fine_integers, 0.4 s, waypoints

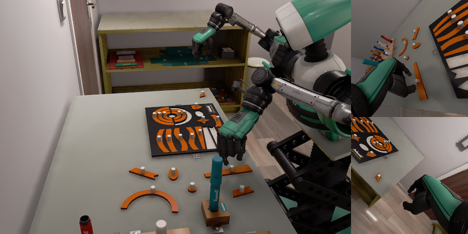R 419 -378 115, 0 0 -100, 96 26 0, 15, tips 15 25 124, 15 68 125, 6 44 74, -9 40 65, -21 39 59. L 472 254 48, -7 19 -98, -94 -34 1, 15, tips 15 -25 125, 15 -68 126, 6 -43 74, -10 -40 66, -21 -39 60. Base. Camera 724 905 550, -13 -87 -48, -99 14 0
41864,-37771,11490,19046,24983,-2,1545,1492,2542,12432,1530,6821,12503,649,4354,7400,-948,3975,6547,-2100,3854,5907,47208,25410,4791,-24665,17377,2589,1534,1482,-2543,12450,1528,-6838,12578,605,-4315,7426,-972,-4024,6633,-2120,-3908,5953,0,0,0

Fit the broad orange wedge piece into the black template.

41859,-37787,11501,19043,24982,-1,1576,1487,2553,12432,1517,6800,12497,644,4364,7421,-959,3915,6537,-2075,3852,5910,47241,25462,4624,-24618,17326,2622,1517,1485,-2489,12450,1510,-6779,12570,599,-4312,7433,-975,-4034,6644,-2099,-3899,5947,-6,10,2
